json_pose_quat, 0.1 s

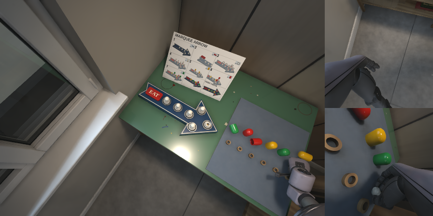R 15 -691 830, -44 -34 -83, 77 -62 -15, 20, tips 15 28 124, 22 65 126, 5 63 125, -11 40 66, -27 38 60. L -167 256 660, -79 -9 -61, -61 -3 79, 96, tips 15 12 123, 26 -105 124, 5 -106 125, -16 -106 122, -40 -102 103. Base. Camera 214 -15 1733, 35 -10 -93, -27 -96 0
{"right": {"position": [0.015, -0.691, 0.830], "rotation": [0.054, 0.854, 0.431, -0.287], "gripper": 0.020, "thumb": [0.015, 0.028, 0.124], "index": [0.022, 0.065, 0.126], "middle": [0.005, 0.063, 0.125], "ring": [-0.011, 0.040, 0.066], "little": [-0.027, 0.038, 0.060]}, "left": {"position": [-0.167, 0.256, 0.660], "rotation": [0.337, 0.659, -0.608, -0.288], "gripper": 0.096, "thumb": [0.015, 0.012, 0.123], "index": [0.026, -0.105, 0.124], "middle": [0.005, -0.106, 0.125], "ring": [-0.016, -0.106, 0.122], "little": [-0.040, -0.102, 0.103]}, "base": [0.000, 0.000, 0.000]}

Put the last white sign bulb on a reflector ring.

{"right": {"position": [0.013, -0.690, 0.829], "rotation": [0.053, 0.854, 0.430, -0.288], "gripper": 0.004, "thumb": [0.016, 0.039, 0.121], "index": [0.022, 0.060, 0.124], "middle": [0.005, 0.060, 0.123], "ring": [-0.011, 0.040, 0.063], "little": [-0.027, 0.038, 0.057]}, "left": {"position": [-0.168, 0.256, 0.660], "rotation": [0.337, 0.658, -0.609, -0.289]}}
